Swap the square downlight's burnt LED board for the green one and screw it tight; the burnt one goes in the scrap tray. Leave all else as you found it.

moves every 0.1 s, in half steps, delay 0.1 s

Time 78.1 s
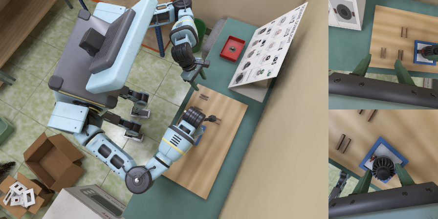C571 R510741304500600499544499410060e458691246 L521723355541587473444500417060e501695445

R500500500500500500480
hold
hold
hold
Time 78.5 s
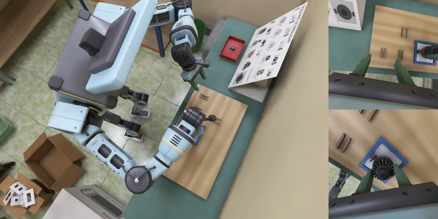C571 R510741304500600499544499410050e458691246 L521723355541587473444500417060e502695445

hold
hold
R500500500500526500500
R500500500500554500500
R500500500500578500500
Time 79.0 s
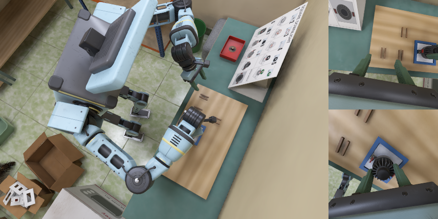C571 R510741304500600499525499403050e458691246 L521723355541587473444500417060e502695445

R500500500500596500500
R500500500500604500500
R500500500500606500500
R500500500500606498500e500498500
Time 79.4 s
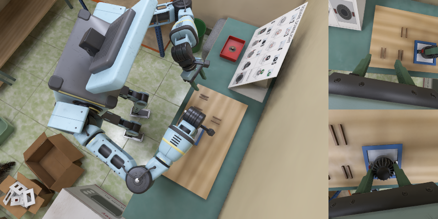C571 R510741304500600499451499413050e458692246 L521723355541587473444500417060e502695445

R500500500502606499500
R500500500502606499500
R500502500500606500500
R500502500500606500500
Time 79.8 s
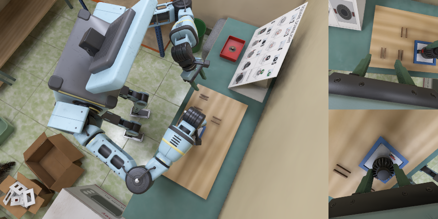C571 R510741304500600499406500466050e458692246 L521723355541587473444500417060e501695445

R500502500500606498500e499498498
R500502500500606498500
R500502500500606498500
R500502500500606498500
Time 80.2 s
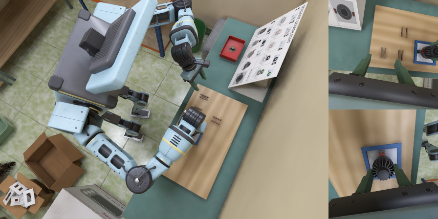C571 R510742304500600499411500545050e458692246 L521723355541587473444500417060e502695445

R500502500500606498500
R500502500502606499500
R500502500500606500500
R500502500500606500500e500498500
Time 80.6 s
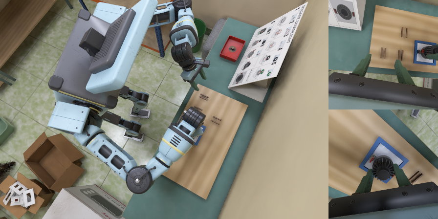C571 R510742304500600499481501598050e458694247 L521723355541587473444500417060e502695445

R500502500500606498500
R500502500500606498500
R500502500500604500500
R500502500500594500500
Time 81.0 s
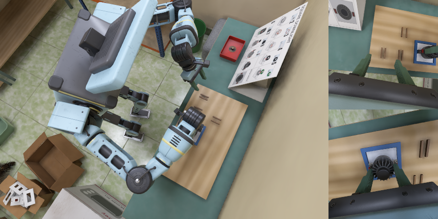C571 R510742304500600499557500582050e458694246 L521723355541587473444500417060e502695445

R500502500500580500500
R500502500500564500500
R500502500500552500500
R500502500500540500500
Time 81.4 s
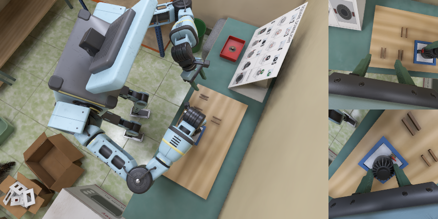C571 R510742304500600500590500543050e458695247 L521723355541587473444500417060e502695445

R500502500500530500500
R500502500500518500500
hold
hold
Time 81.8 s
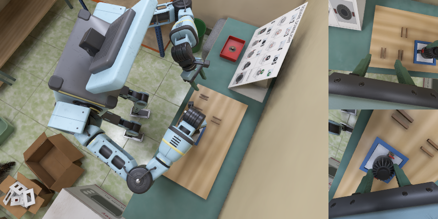C571 R510742304500600500595500532050e458696247 L521723355541587473444500417060e502695445

R500502500500504500522
hold
hold
hold
R500498500
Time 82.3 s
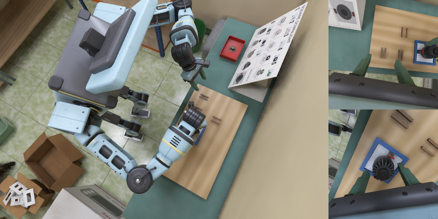C571 R510742304500600500595500531072e458696247 L521723355541587473444500417060e502695445

R500492500
R500482500e502482500
R500468500
R500456500499498498500
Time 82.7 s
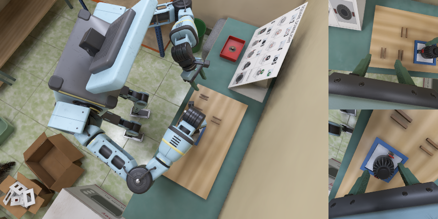C571 R510739304500600500595500530072e458693246 L521723355541587473444500417060e502695445

R500450500500496492500
R498448501501492486500
R498452500499490479500
R498458500498488475500
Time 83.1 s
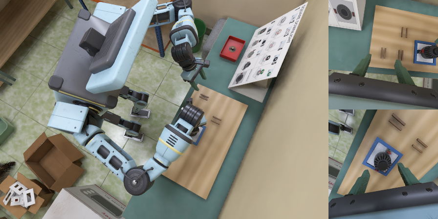C571 R510728304509600500594492534072e456688244 L521723355541587473444500417060e502695445

R498462500498486473500
R498462501498486473500
R496460501496486472500
R496460499496486472500
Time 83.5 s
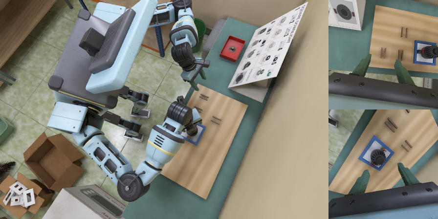C571 R509719304529596501586474544072e452685240 L521723355541587473444500417060e501695445

R498464500496488474500
R498470500497490477500
R498480500497494485500
R500488500498496491500
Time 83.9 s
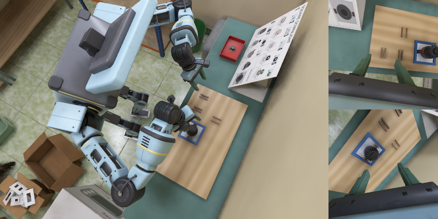C571 R508712304546589502575460552072e448683236 L521723355541587473444500417060e501695445

R502494500499498496500
R500498500
hold
hold
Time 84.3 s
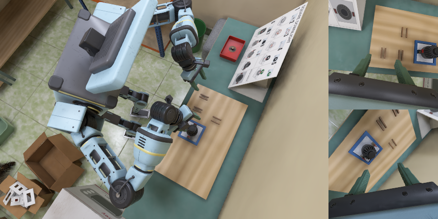C571 R509711304549587502574458553072e448683236 L521723355541587473444500417060e502695445

hold
hold
hold
hold
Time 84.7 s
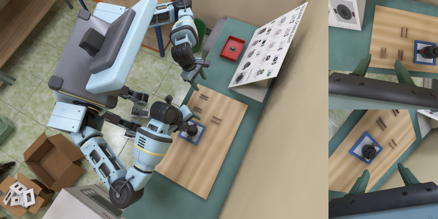C571 R509711304549587502574458553072e448683236 L521723355541587473444500417060e502695445

hold
hold
hold
hold
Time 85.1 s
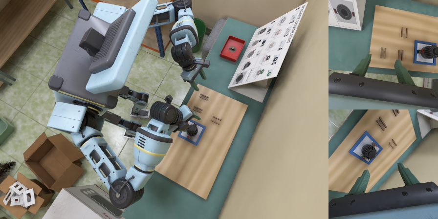C571 R509711304549587502574458553072e448683236 L521723355541587473444500417060e502695445

done
